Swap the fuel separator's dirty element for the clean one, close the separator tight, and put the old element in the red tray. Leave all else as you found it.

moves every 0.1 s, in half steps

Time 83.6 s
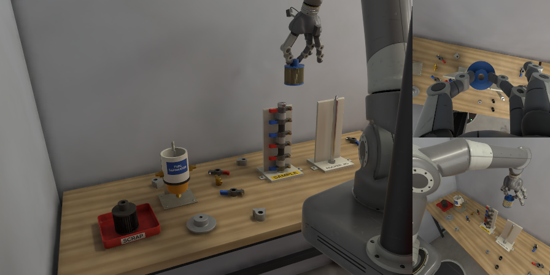C521 R577551579483592535588499547025t500475675i530598675m500523677r470599675e596488457

R409500443499490502500
R411500444500490500500
R409500443500490500500
R409502443500490500500
R411502444499490502500
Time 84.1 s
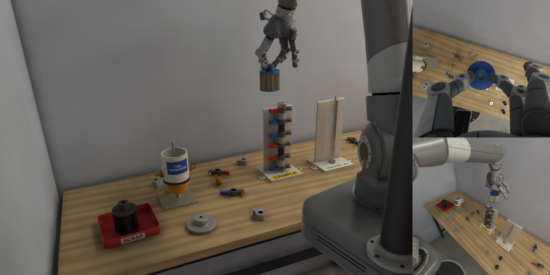C521 R551552563480592533584499555025t500475675i530598675m500523677r470599675e590483445

R411500444499490502500
R409500443498490499500
R409500443498490499500
R409502446499490502500
R411502444499490502500
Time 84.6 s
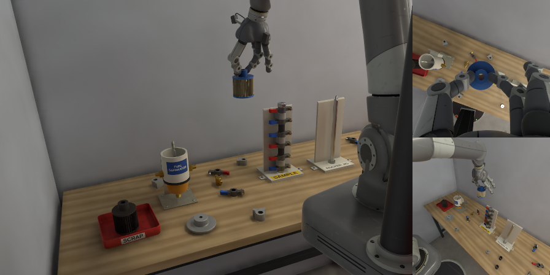C521 R526552548477592530578499562025t500475675i530598675m500523677r470599675e585481438

R411500444500490500500
R409500443500490500500e492498493
R409502443499490502500
R412502446499490502500
R408500445500488500500
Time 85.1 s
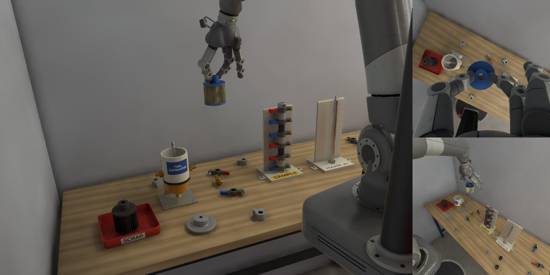C521 R500553532474593528572499570025t500475675i530598675m500523677r470599675e582481437

R406500443502490501500
R409502443500490503500
R412504443499490502500
R412510446500490500500
R420530452500492500500
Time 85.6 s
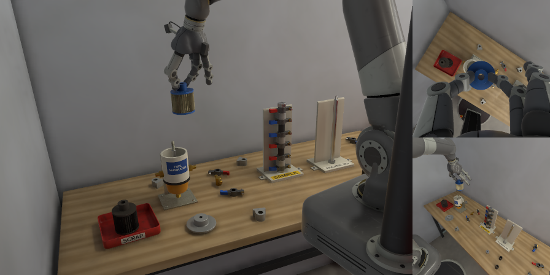C521 R475555517472592525565499576025t500475675i530598675m500523677r470599675e574482439

R435552460500492500500
R458568475
R478574486500498503500
R492562493
R501538498
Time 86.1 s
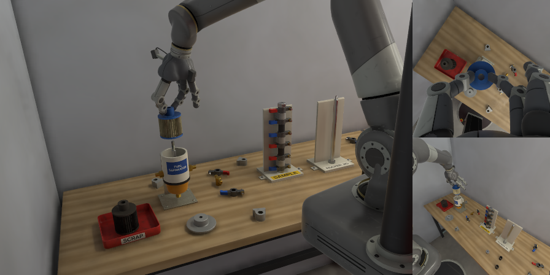C521 R466573512471592524563499578025t500475675i530598675m500523677r470599675e568485444

R503518500
hold
hold
hold
R501508498
